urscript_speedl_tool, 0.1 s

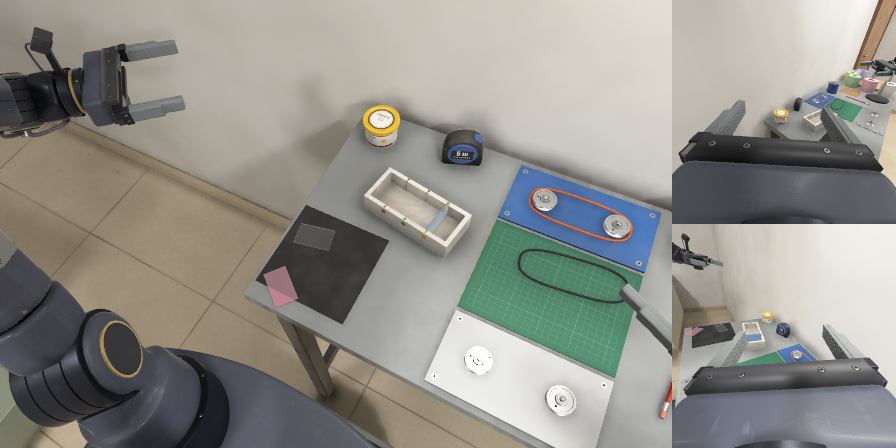R 331 516 234, -47 7 88, 86 -22 47, 110. L -287 489 563, 97 7 24, 24 3 -97, 110. Camera 751, -7 86 51, 100 9 0

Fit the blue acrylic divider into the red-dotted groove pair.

speedl(in_tool([-0.001, 0.000, 0.000, 0.00, 0.00, 0.00]), a=5) # right
rq_move(93) # right
speedl(in_tool([0.003, -0.004, 0.001, 0.00, 0.00, 0.00]), a=5) # left
rq_move(0) # left
